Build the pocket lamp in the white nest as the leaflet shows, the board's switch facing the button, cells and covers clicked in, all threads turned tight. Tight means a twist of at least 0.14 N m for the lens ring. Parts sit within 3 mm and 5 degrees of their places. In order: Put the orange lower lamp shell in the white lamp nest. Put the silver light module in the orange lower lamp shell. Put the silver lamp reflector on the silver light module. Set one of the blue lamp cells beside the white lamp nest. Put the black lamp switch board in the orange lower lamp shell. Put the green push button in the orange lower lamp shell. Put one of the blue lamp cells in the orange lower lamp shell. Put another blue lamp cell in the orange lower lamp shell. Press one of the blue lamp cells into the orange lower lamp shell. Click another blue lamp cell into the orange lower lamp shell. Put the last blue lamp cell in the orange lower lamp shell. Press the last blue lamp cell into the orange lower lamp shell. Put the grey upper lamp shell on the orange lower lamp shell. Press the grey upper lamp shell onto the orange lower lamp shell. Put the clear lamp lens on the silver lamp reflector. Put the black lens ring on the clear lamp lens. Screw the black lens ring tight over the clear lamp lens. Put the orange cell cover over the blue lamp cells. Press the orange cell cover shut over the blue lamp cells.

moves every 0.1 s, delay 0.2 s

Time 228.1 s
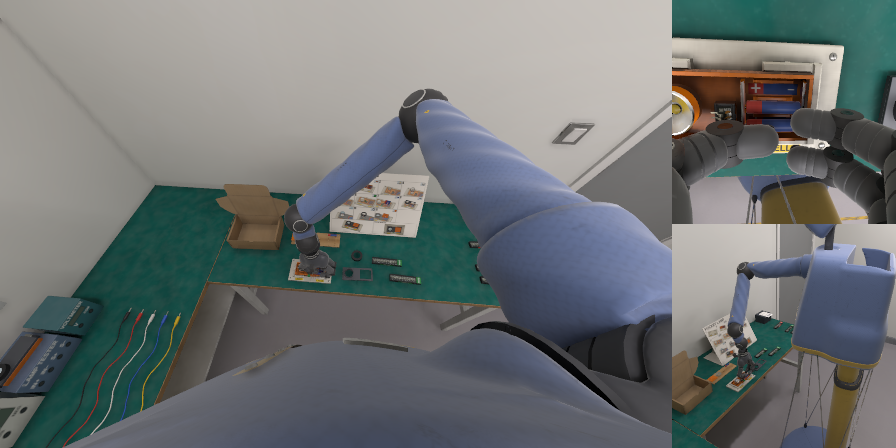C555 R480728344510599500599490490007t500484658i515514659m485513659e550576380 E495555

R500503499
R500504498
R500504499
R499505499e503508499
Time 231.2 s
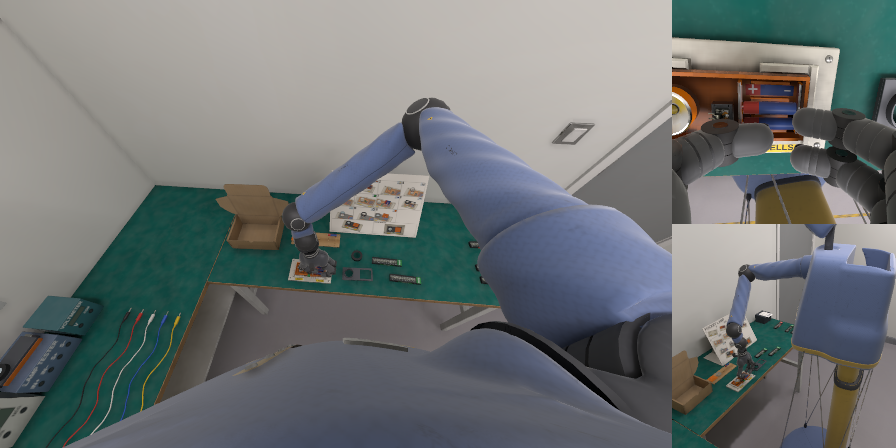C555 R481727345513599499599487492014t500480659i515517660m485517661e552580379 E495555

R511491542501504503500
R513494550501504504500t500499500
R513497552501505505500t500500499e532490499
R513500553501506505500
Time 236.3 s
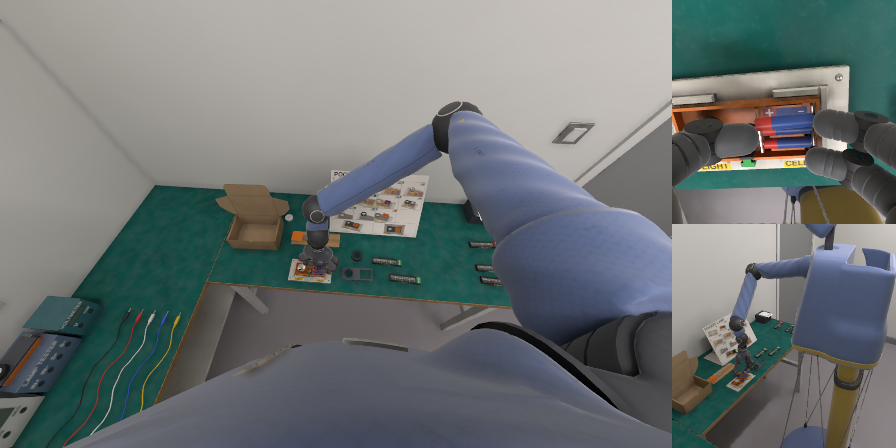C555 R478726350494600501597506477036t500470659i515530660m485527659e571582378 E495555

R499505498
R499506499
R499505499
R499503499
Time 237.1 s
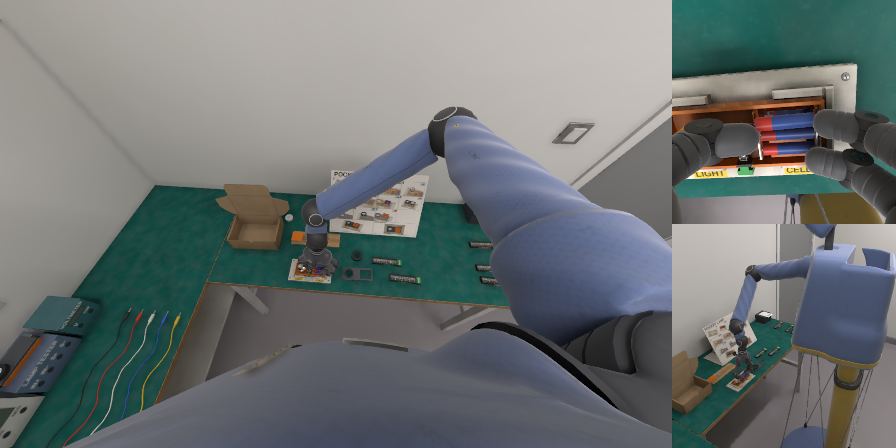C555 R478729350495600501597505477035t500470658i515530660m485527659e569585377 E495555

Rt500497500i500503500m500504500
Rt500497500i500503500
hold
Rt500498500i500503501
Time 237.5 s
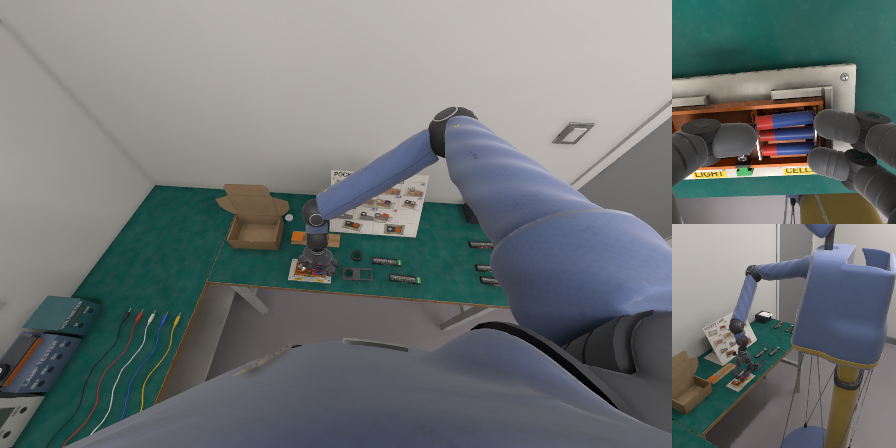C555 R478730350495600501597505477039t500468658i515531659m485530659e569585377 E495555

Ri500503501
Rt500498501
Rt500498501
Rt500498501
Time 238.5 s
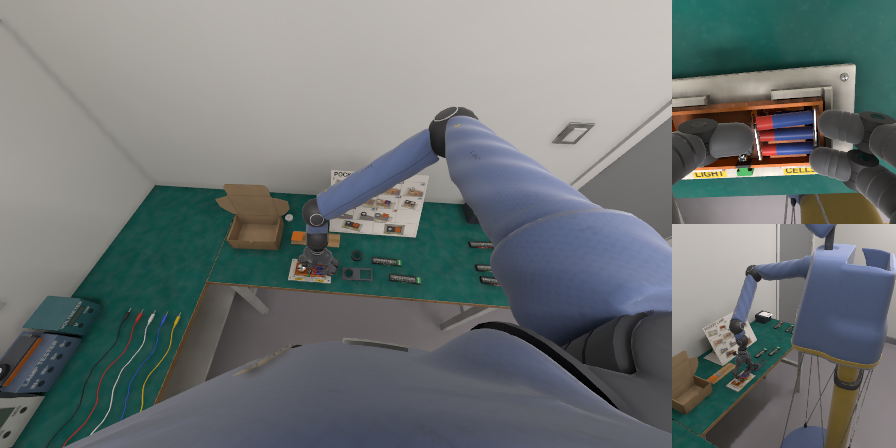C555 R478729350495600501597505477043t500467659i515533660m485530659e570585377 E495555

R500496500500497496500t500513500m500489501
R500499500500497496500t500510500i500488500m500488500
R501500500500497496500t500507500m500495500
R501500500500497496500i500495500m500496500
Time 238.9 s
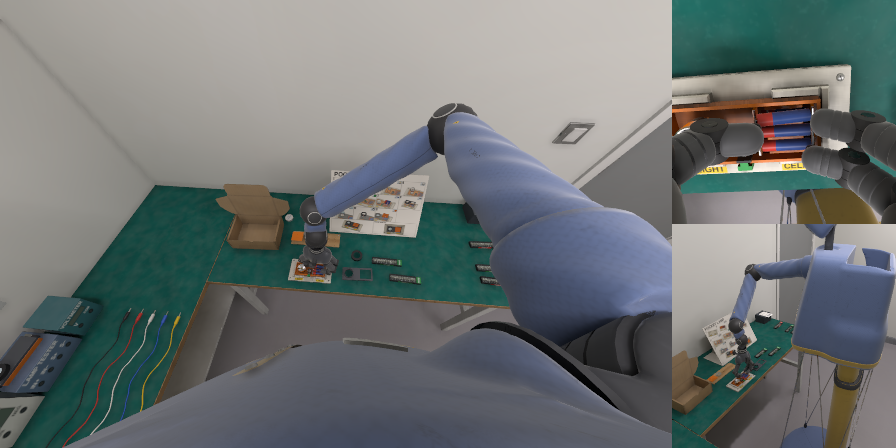C555 R478727350497600501598503479026t500476659i515526660m485523660e567583378 E495555

R501499501500497497500t500500499i500495500
R501499501500497497500t500501500
R501499500500497496500t500503497i500495498m500495498
R500499500500497496500t500501500i500499500m500499500
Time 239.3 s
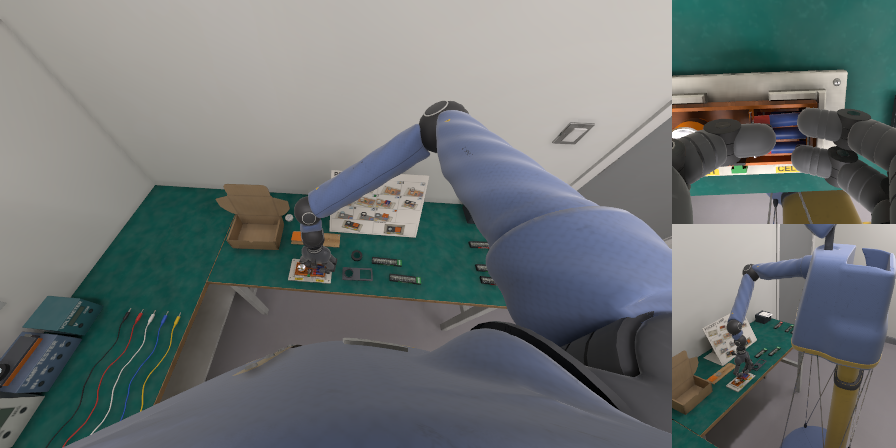C555 R479728350502600500599498483013t500482659i515518660m485516660e563582379 E495555

R500499500500497496500
R501499501500497497500
R501499501500497497500m500501500
R501500501499497496500m500501500
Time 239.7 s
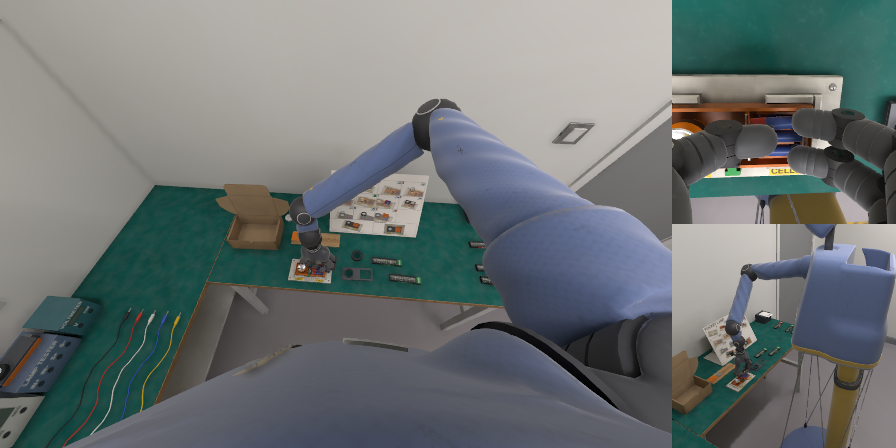C555 R480728351508600500599492488009t500483658i515515660m485514660e558581379 E495555

R500500500499497496500
R500502499
R500504499
R500505499
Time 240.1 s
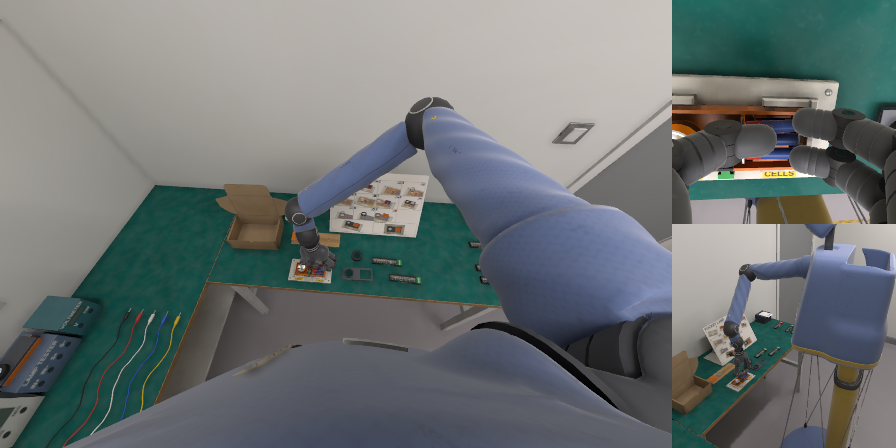C555 R481728352512599500599488492010t500483658i515515660m485515660e553580379 E495555

R500506500
R500507500
R500506499t500499502
R501507499
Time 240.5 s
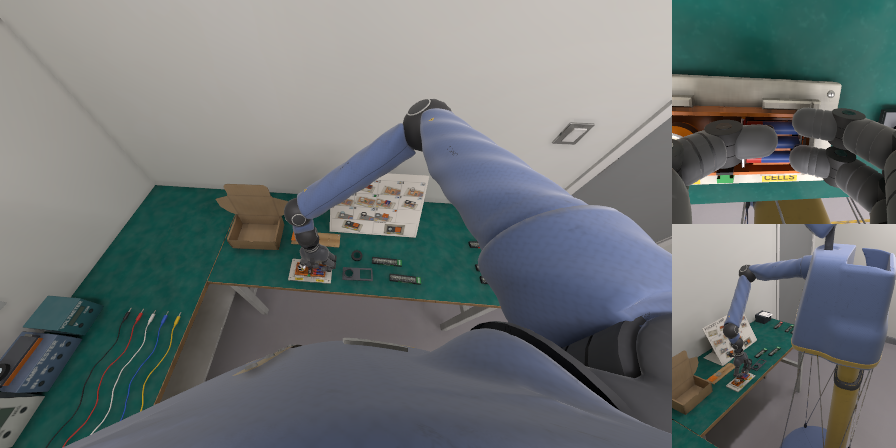C555 R481729352513599500599487493009t500484657i515515660m485515660e553582379 E495555

R501509499t500498504
R501511499
R502513499t500497505
R502515499t500496506
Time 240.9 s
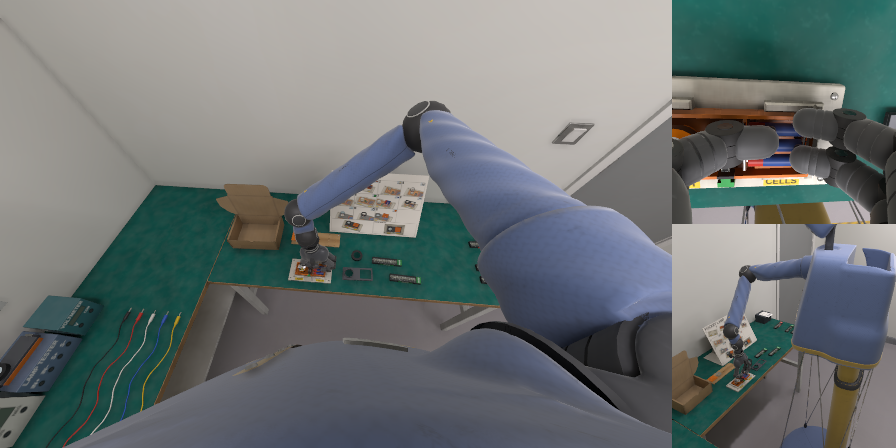C555 R480731352513599500599487493008t500485656i515516659m485516660e553583379 E495555

R502516499t500495507
R502517499i500500502
Rt500494509i500500503m500499502
Rt500493509m500498502
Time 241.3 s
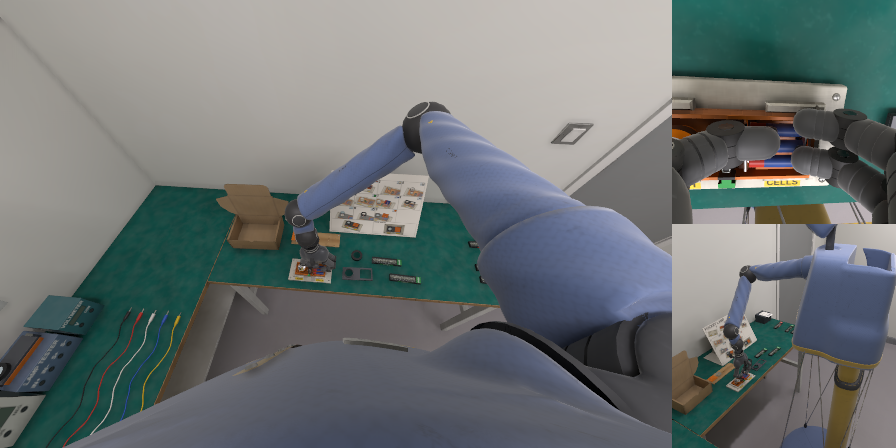C555 R480731353512599500599488494008t500486655i515516658m485517659e553583380 E495555

Rt500492510
R503516499t500491511i500500504
R503511499t500490511m500498503
R503507499t500490511m500498502e495503499
R502503499t500489510i500501503
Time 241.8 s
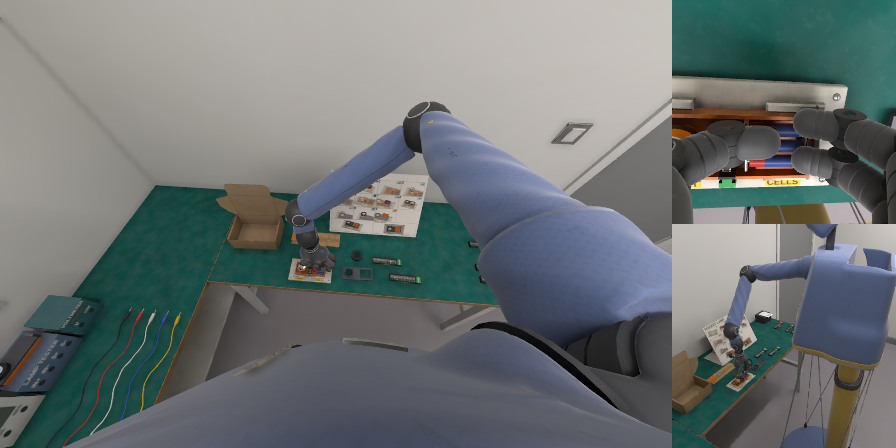C555 R480731353512599500599488494008t500486656i515515659m485516660e553583380 E495555

R502498499t500489510m500499501
R501495499m500500499
R500493499t500491506i500500498
R498494499t500493503m500501499
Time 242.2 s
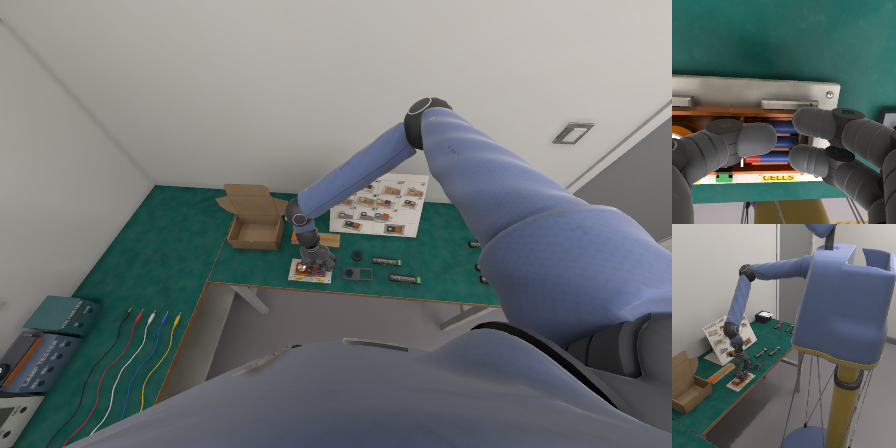C555 R481729352513599500599487493011t500482662i515516662m485515662e553581379 E495555

Rt500497500
R499499498t500505495
Rt500508493
Rt500507494
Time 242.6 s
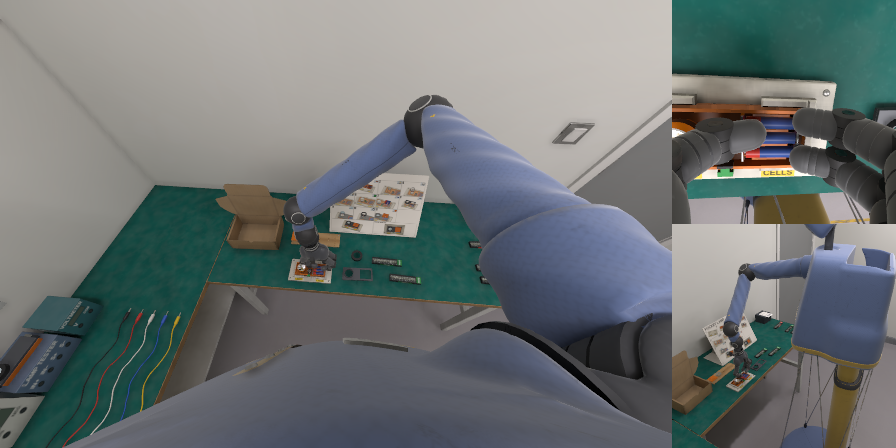C555 R481727352513599500599487493018t500475666i515515661m485515660e553579379 E495555

hold
R504496499501504500500t500493499i500508500m500508500
R512489497502510501500t500483501i500517500m500517500
R521485496503520502500t500480505i500524509m500524509
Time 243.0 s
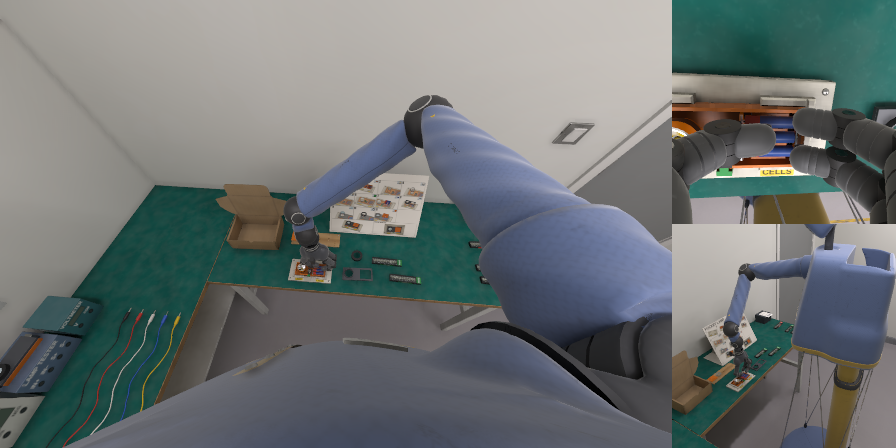C555 R481727352513599500599487493011t500482659i515515660m485516660e553580379 E495555

R530488494504532502500t500482510i500518510m500518510
R534492494504539503500t500490508i500512508m500512508
R534495494503541503500e553506491
R532498494503541503500e550507489
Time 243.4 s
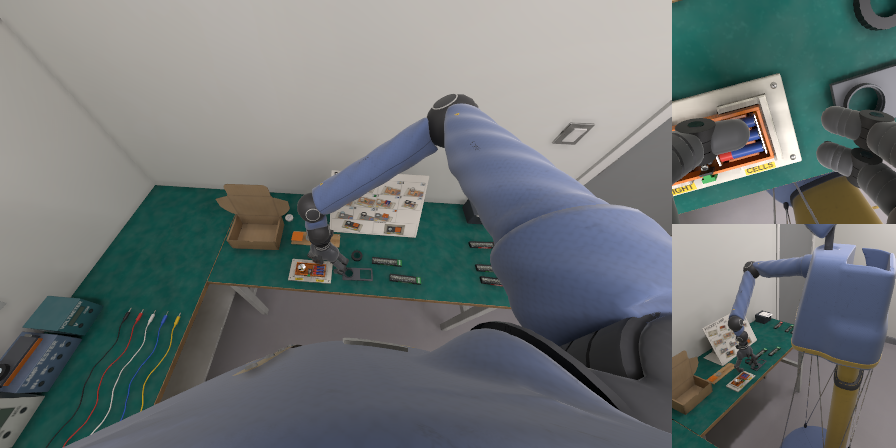C555 R492722350510599501589491455057t500460667i515539669m485539669e567579379 E495555

R530500495503541503500e551510486
R531502494502541503500e553511483
R534503494501540503500e555510479
R532507494501535503500t500499500e550511478
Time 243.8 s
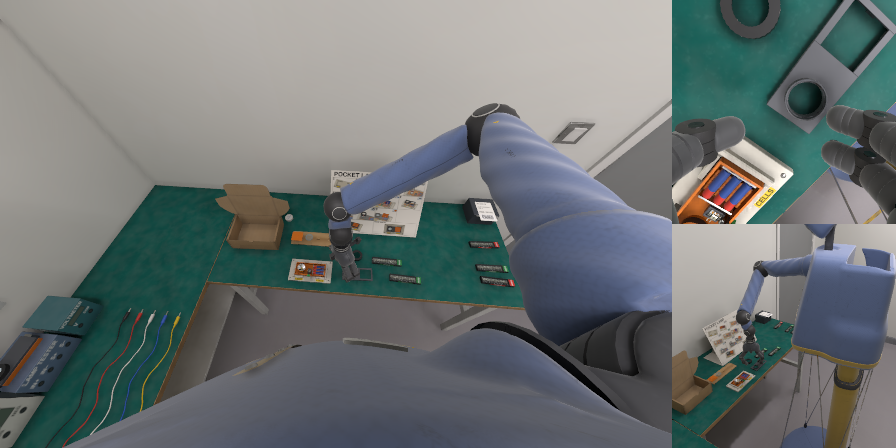C555 R506721348505600500545498411061t500458669i515542671m485542671e590582374 E495555

R526512495500526502500
R516511496500515501500
R505505498500506500500
hold
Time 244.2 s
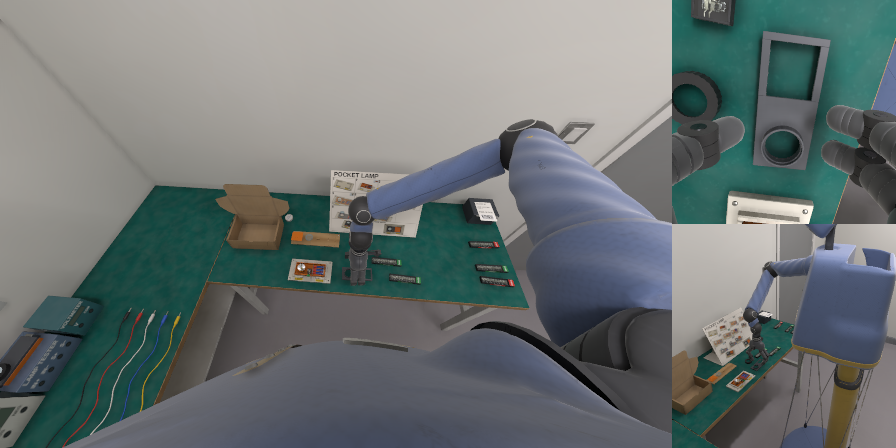C555 R519725346501600500499500400062t500457669i515542671m485542671e610587366 E495555

hold
hold
R499504499
R498509498501500500500
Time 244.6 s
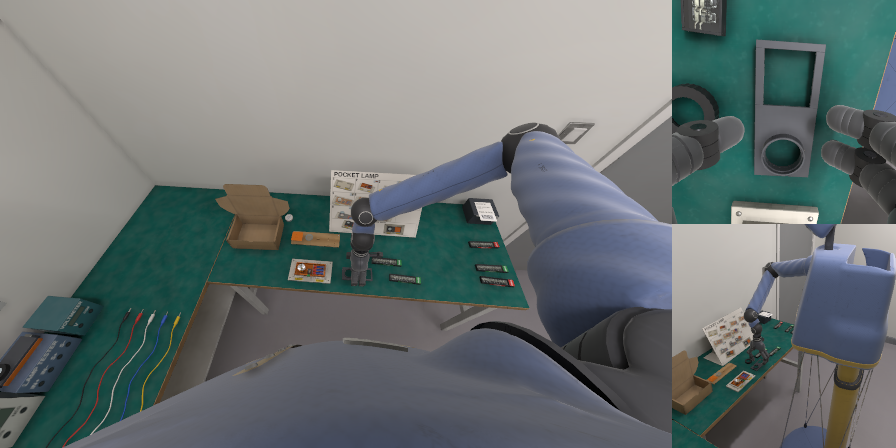C555 R520726346501600500497500400062t500457669i515542671m485542671e612588365 E495555

R497510498
R498509499
R499507499
R500505499t500501498i500498497m500497497
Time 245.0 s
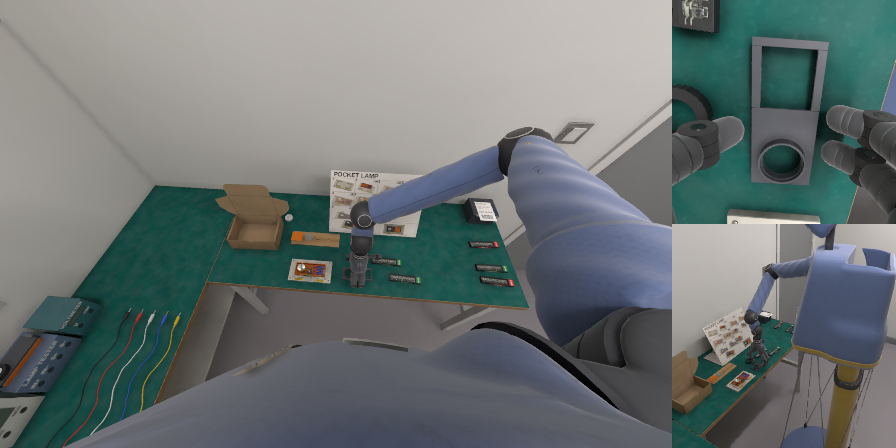C555 R519730346501600500497500400062t500457669i515542671m485542671e611591364 E495555

R499504499t500502500i500498500m500498500
R499503499t500505499i500496500m500496500
R499502499t500503496i500493491m500494491
R499503499t500509493i500498498m500498498
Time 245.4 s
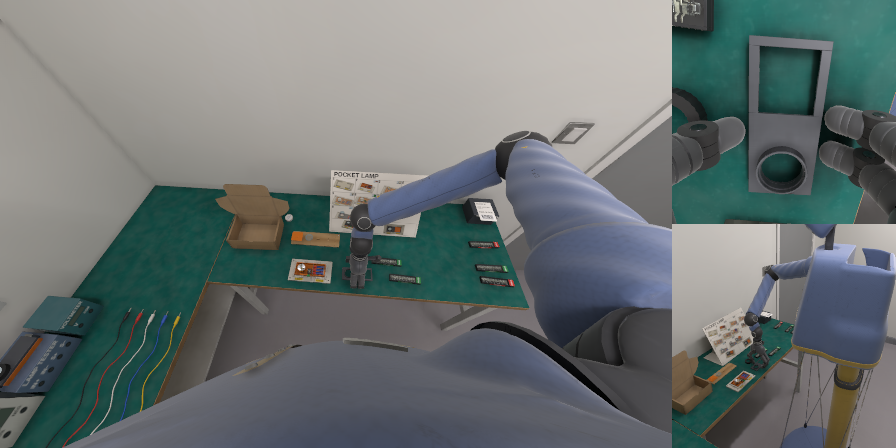C555 R519733346501600501497501400059t500459668i515540670m485540670e611593364 E495555

Rt500505499i500500501m500500501
Rt500505502i500499504m500499504
Rt500505502i500494501m500494501
hold
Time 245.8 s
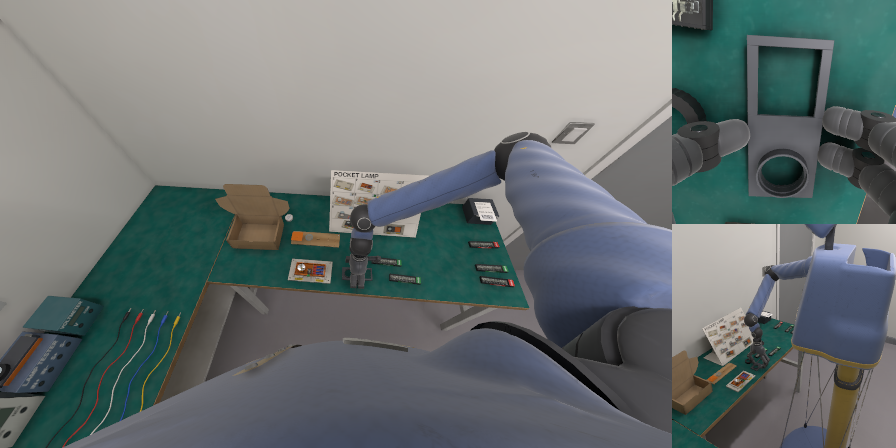C555 R519734346501600501497501400053t500463664i515538667m485538667e610593364 E495555

Rt500507497i500494497m500493497
Rm500494497
hold
Rt500507497i500495498
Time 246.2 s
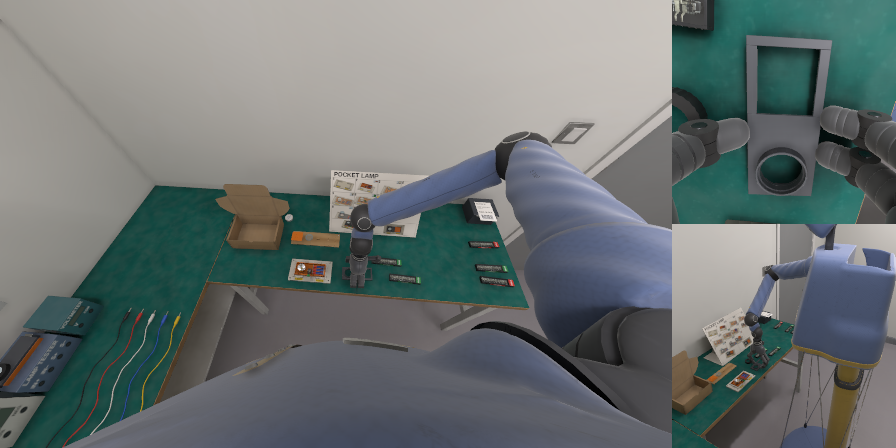C555 R519733346501600501497501400051t500462666i515536668m485536668e611593364 E495555

R499499498
R497490498
R492480499
R478474501e485487511
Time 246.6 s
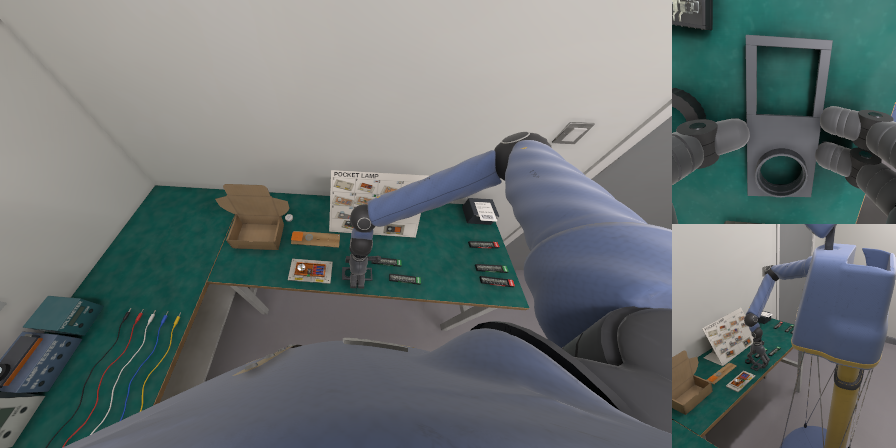C555 R519733345501600501497501400051t500462665i515536667m485536667e610593364 E495555

R463474502500501500500e471489516
R451480503e457495518
R444488503500501500500e449500517
R441494503500501500500e445505514
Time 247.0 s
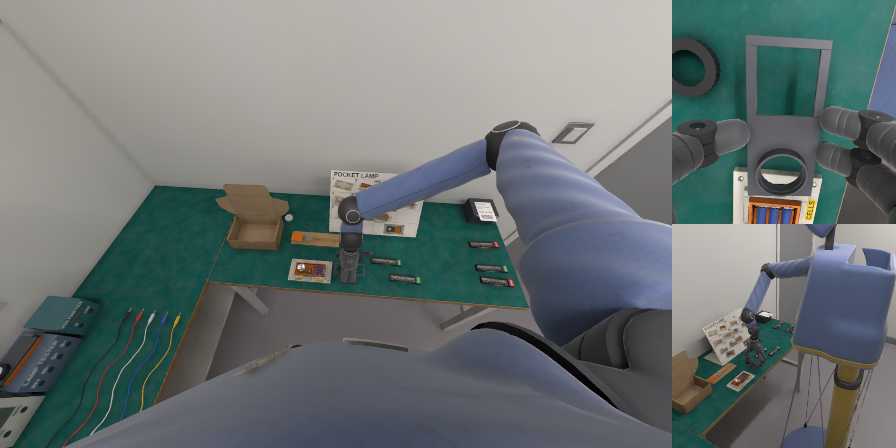C555 R507723347500600501496501400051t500462665i515536667m485536667e603589368 E495555

R442498503500501500500e446506511
R448502502500501500500
R455504501
R467507501
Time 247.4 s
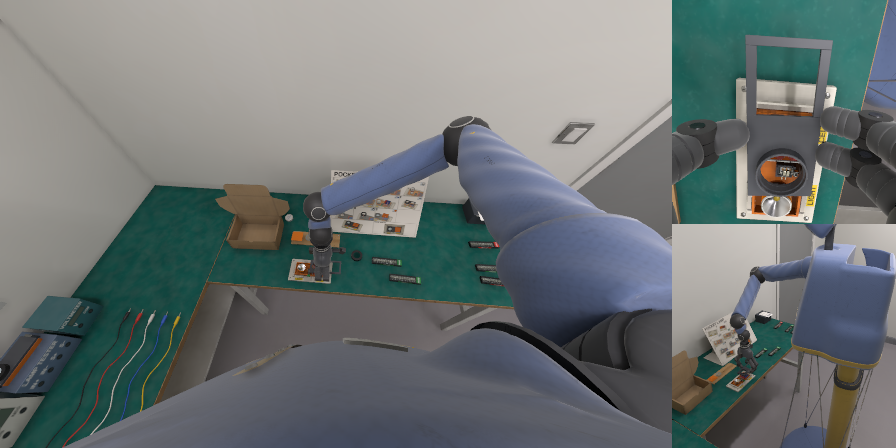C555 R482721348500600500494500400051t500462665i515536667m485536667e579590375 E495555

R477508501i500494497m500494497
R488505500
R496501499
hold
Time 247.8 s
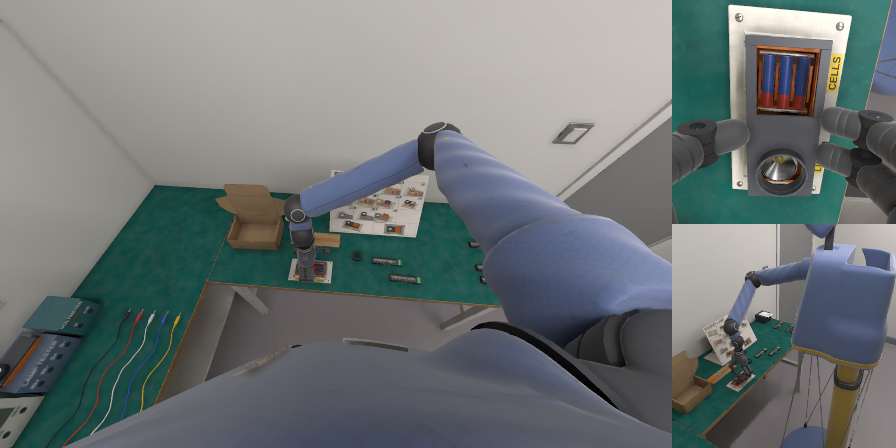C555 R470724349500600500494500400051t500462665i515536666m485536667e564594375 E495555

hold
R499500500501502500500
R499502500502502500500
R499504500502501500500
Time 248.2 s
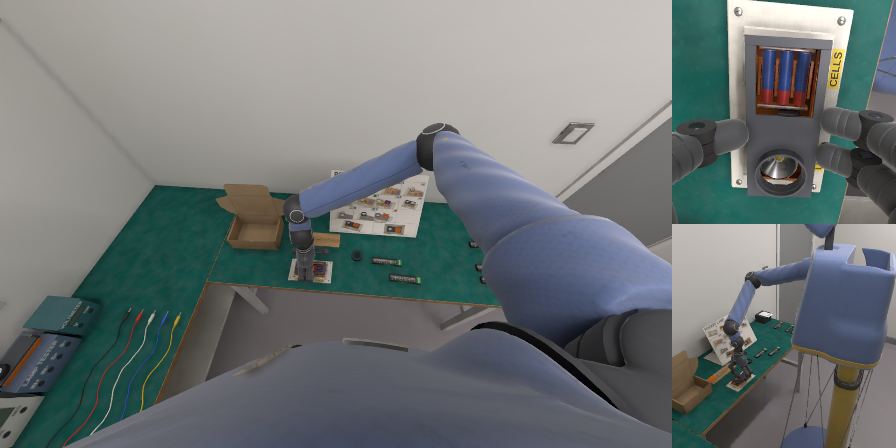C555 R469725349500600501494501400051t500462665i515536665m485536666e563595375 E495555

R499505499
R499505499
R499503499t500506498i500497499m500496499
Rt500502500i500499500m500499500
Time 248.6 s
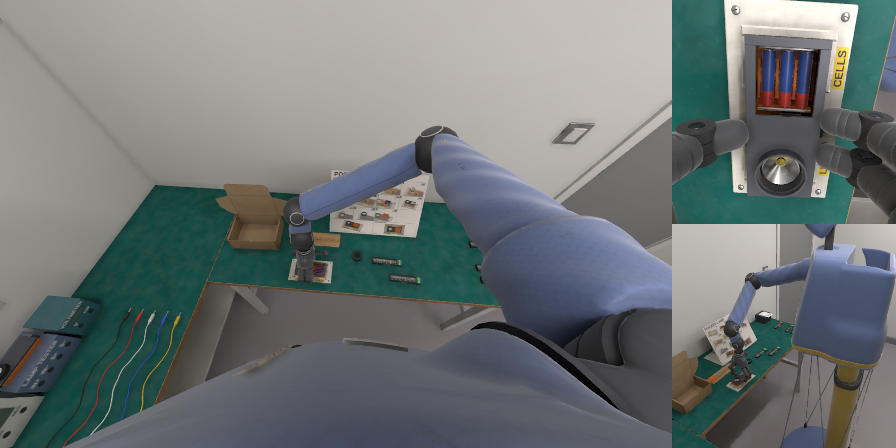C555 R469727349500600502492502400051t500462665i515536665m485536666e563596375 E495555

Rt500499501i500501501m500501501
Rt500498503i500502504m500502504
Rt500499504i500502505m500502505
Rt500500503
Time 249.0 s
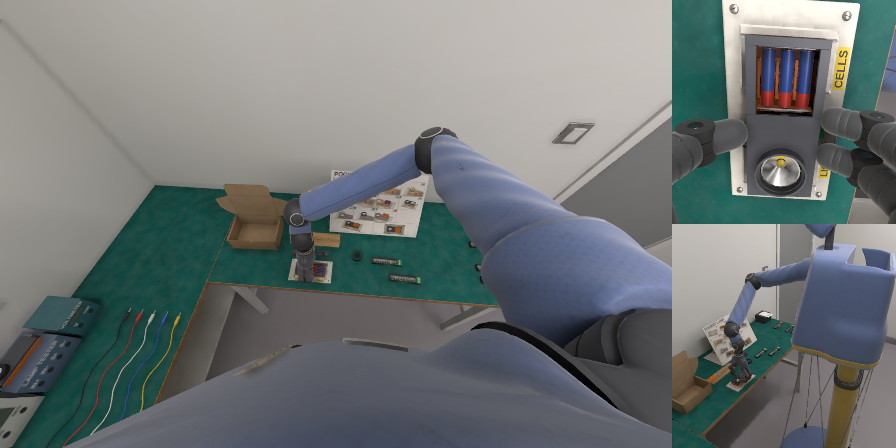C555 R469728349500600502492502400054t500460666i515537666m485537666e563597375 E495555

Rt500499502
Rt500498500i500501500m500501500
Rt500498500i500502500m500502500
hold
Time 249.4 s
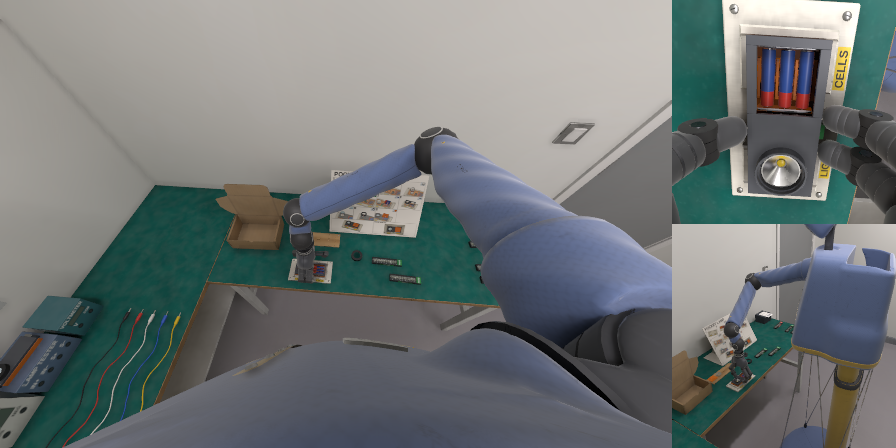C555 R469728349500600502492502400057t500459670i515539671m485539671e563597375 E495555

R500498499i500502500m500502500
R500497499
R499497499
R499497499
hold
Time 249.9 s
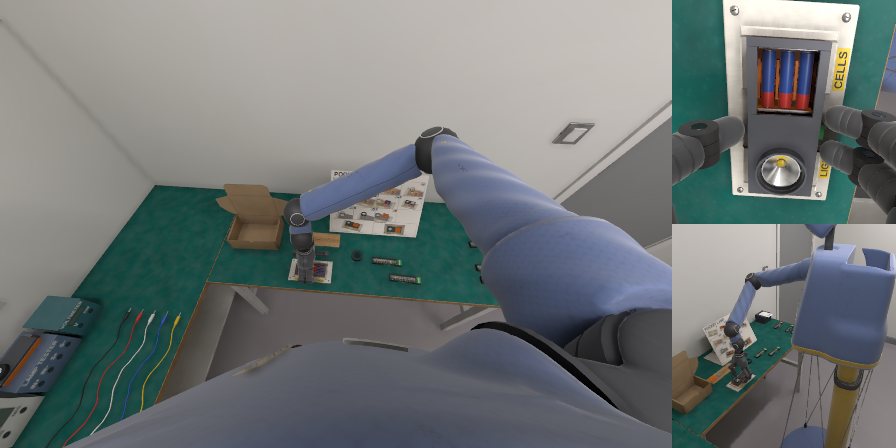C555 R469728349500600503492502400061t500458670i515541671m485541671e563597375 E495555

hold
hold
R499493499
R499488499t500502497i500496494m500496494
R500492499t500509490i500488489m500488489
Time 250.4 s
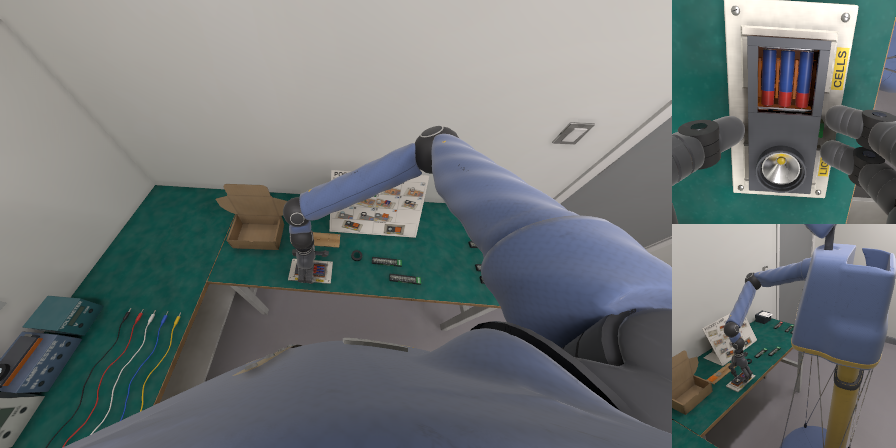C555 R469727349500600502492502400061t500458670i515541671m485541671e563596375 E495555

R500499499499500499500t500511490i500489491
R500502499t500508492i500497495m500497495
R500502500t500504497i500498499m500498499
R500502500t500499504i500497499m500497499
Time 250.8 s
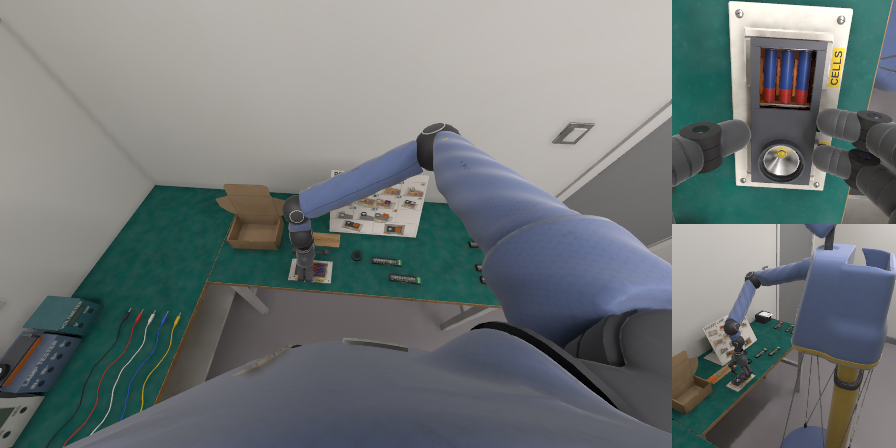C555 R469724349500600502492502400043t500466662i515531661m485531661e563595375 E495555

R500501499t500501506i500490497m500490497
R501501499499500500500t500495503i500499500m500499500
R500501499t500501496
R500501499
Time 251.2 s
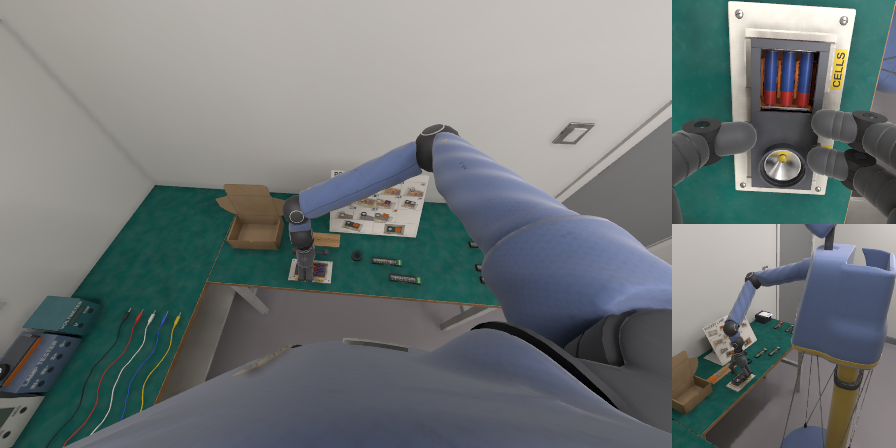C555 R469726349500600502492502400037t500468663i515527659m485527659e563595375 E495555

R500502499500499499500
R500503500t500501499
R499503499500500500500e500500500
R499504499
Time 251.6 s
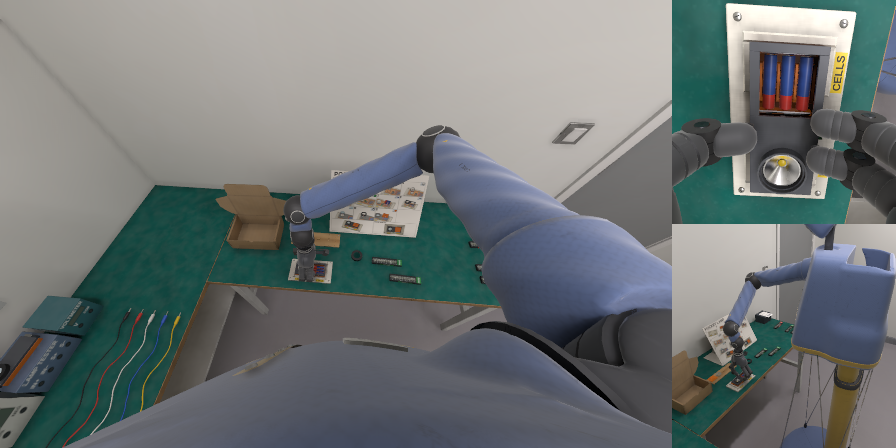C555 R470727349501600500492500400037t500469659i515528660m485528660e563596375 E495555

R499504500
R499506499m500501501
R500508499i500501501
R500510499
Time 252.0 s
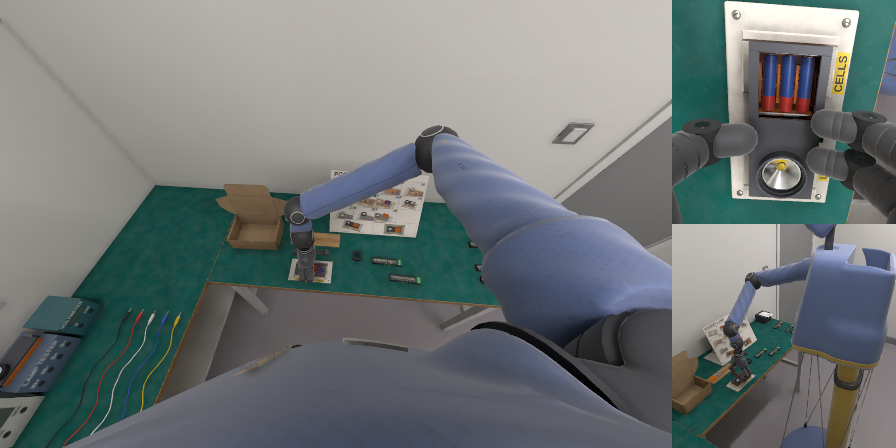C555 R470728350501600500493500400037t500469658i515528659m485528659e563596375 E495555

R500512499
R500513499t500501501
R500515499t500505500i500497501m500497501
R500517499t500510498i500493499m500493499
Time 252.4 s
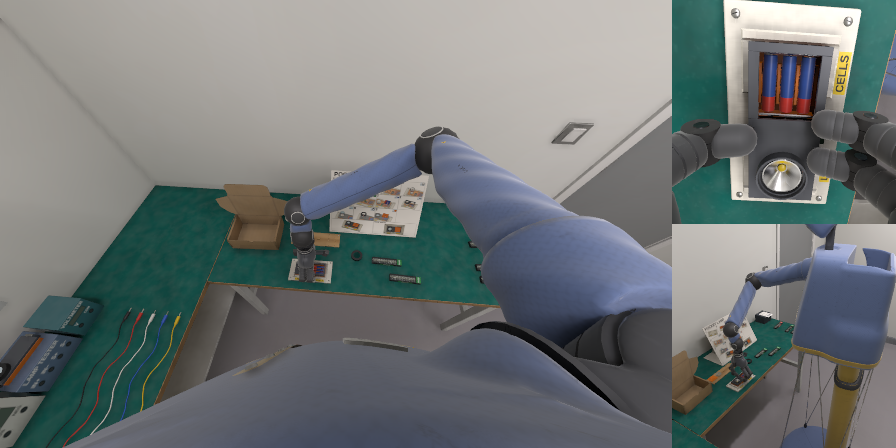C555 R469729350500600500493500400037t500469657i515529658m485529658e563597375 E495555

R500518499t500515496i500488498m500488498
Rt500518495i500487498m500487498
Rt500515497i500491499m500490499
Rt500506501i500497502m500492502
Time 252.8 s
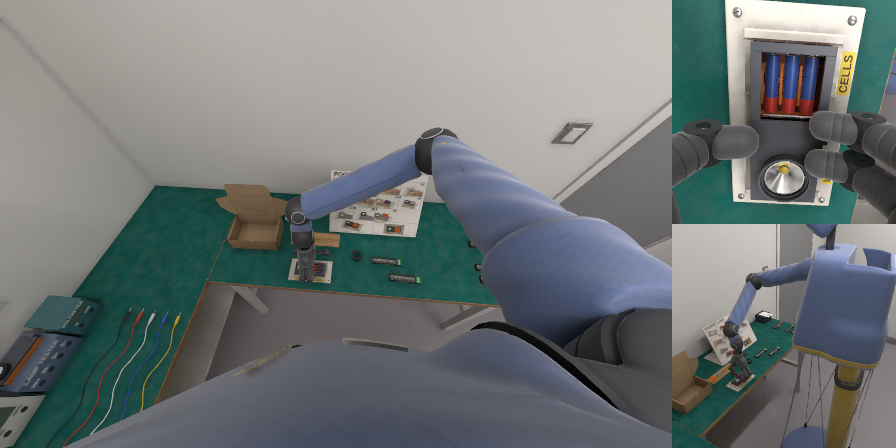C555 R469729351500600500492500400031t500472654i515525655m485526655e563597376 E495555

Rt500499504i500500504m500496504
Rt500496505i500502505m500498505
R501509501t500494506i500504506m500499506
R501504501
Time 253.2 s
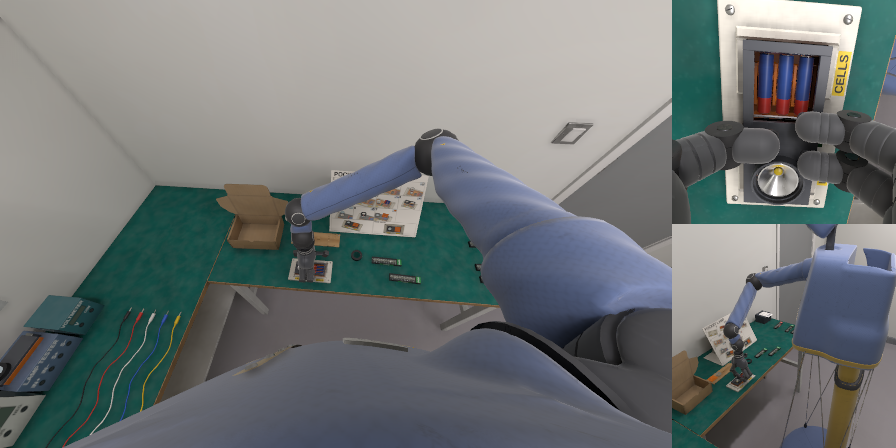C555 R469730350500600499493499400011t500485651i515517653m485521653e563598376 E495555

R501500502i500504505
R501496501t500495504i500503504m500499504
R500493499
R499491498t500499502
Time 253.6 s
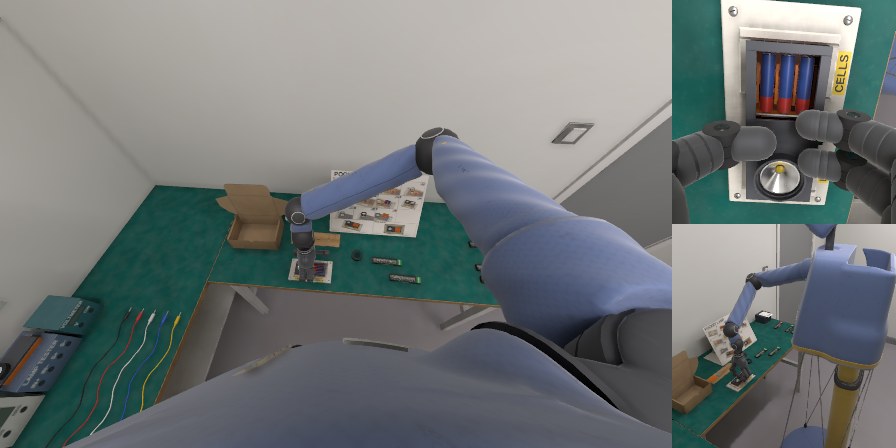C555 R469729350500600500493500400015t500482655i515518657m485522657e564597375 E495555

R499492499t500491502i500509501m500508501
Rt500490502m500510501
Rt500492500m500508500
Rt500497500m500503500
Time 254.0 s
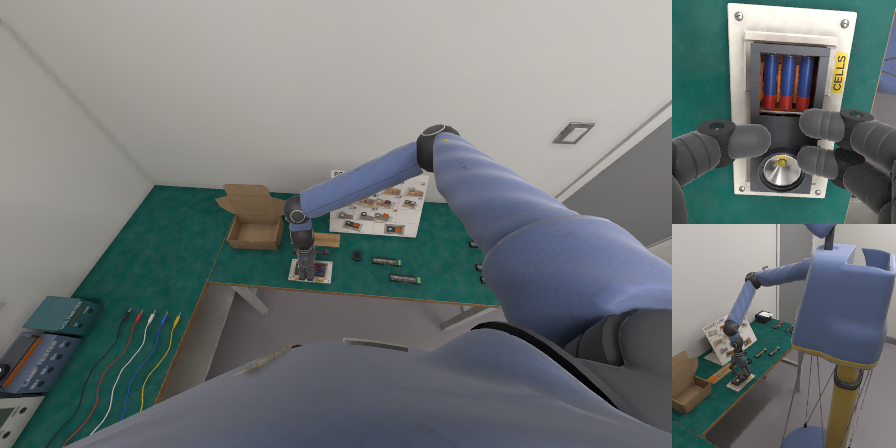C555 R470726350501600500492500400022t500477658i515521660m485522660e564595375 E495555

R499499499
Rt500501500i500499500m500498500
R499493501t500501500i500500499m500499500
R499484505i500500499
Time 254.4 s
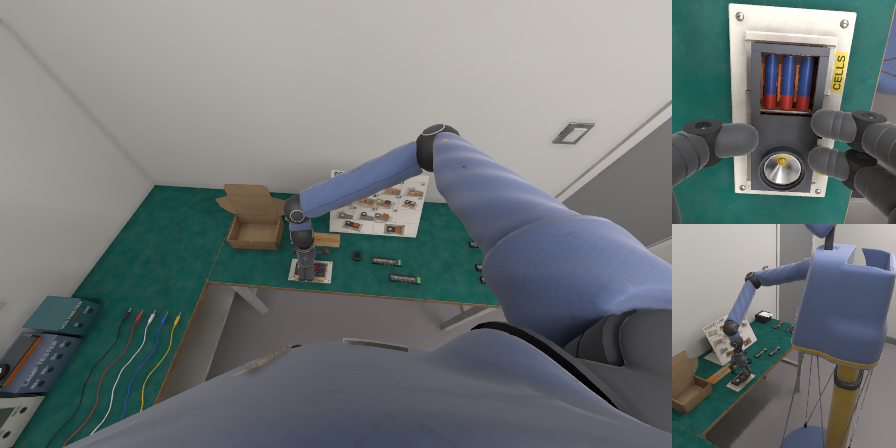C555 R470726350501600500492500400037t500470659i515529660m485530660e564595375 E495555

R497484518500503500500i500501500
R495491537500507500500t500499500
R493499551500510500500i500500501
R493505557500513500500e498498501
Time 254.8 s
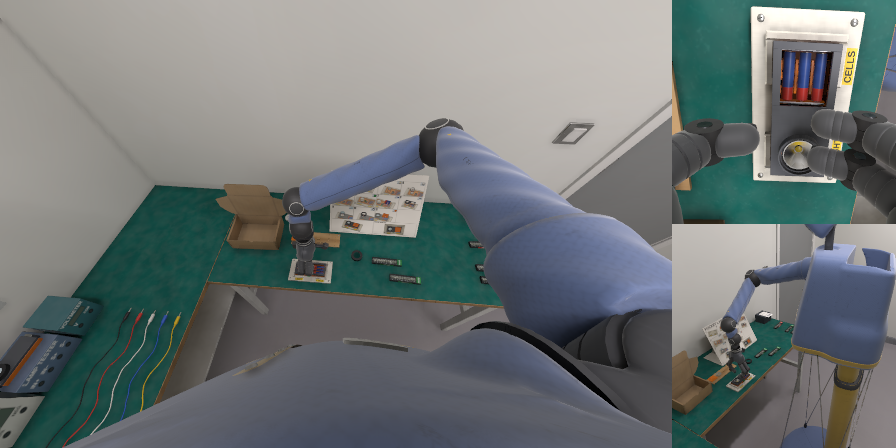C555 R469721354501600500491500400035t500471658i515528659m485529660e564592376 E495555

R493507555500513500500e495501500
R493507549501511501500e492502500
R495509538501508501500e493505499
R497510527501505500500
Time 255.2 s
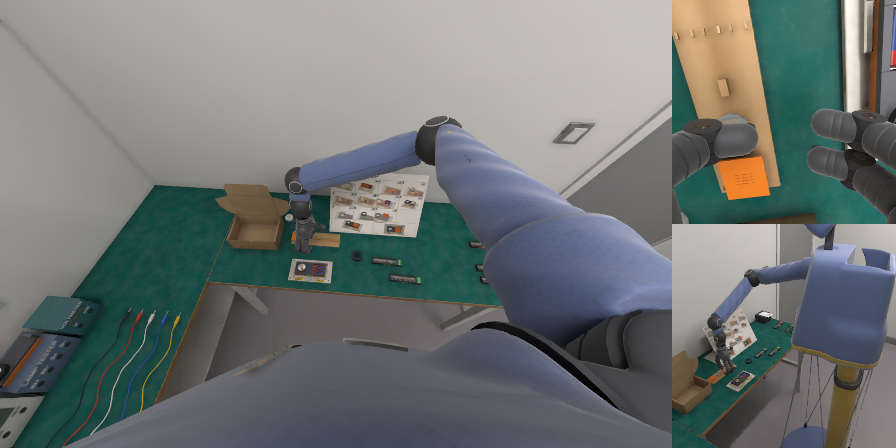C555 R466723380501600499471499404036t500470659i515529660m485529660e563591376 E495555

R498508515
hold
hold
hold
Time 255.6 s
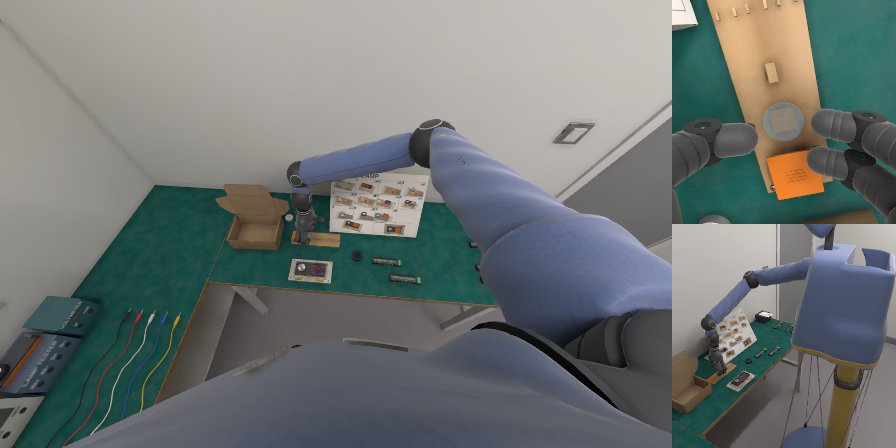C555 R465727391501600499465499406036t500470659i515529660m485529660e560593376 E495555

hold
R500506499501501500500
R501512499
R500511498
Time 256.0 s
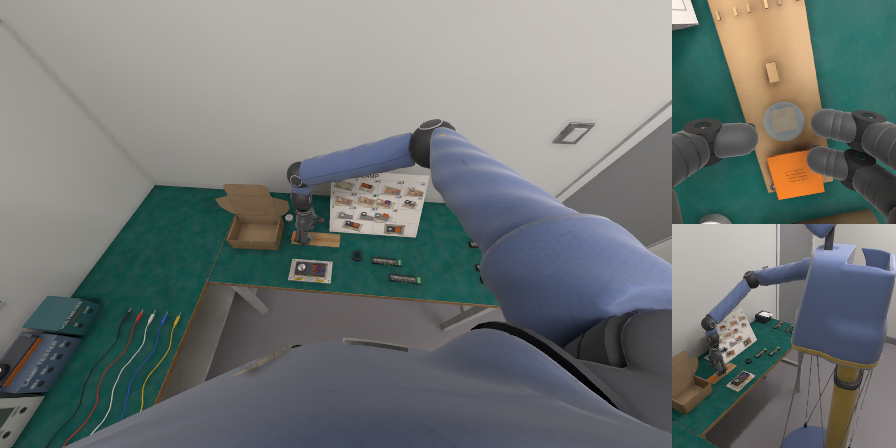C555 R465727391500600500465500406036t500470659i515529660m485529660e560593376 E495555

R499506499
R499502499
R500501499
Rt500504500i500495500m500496500
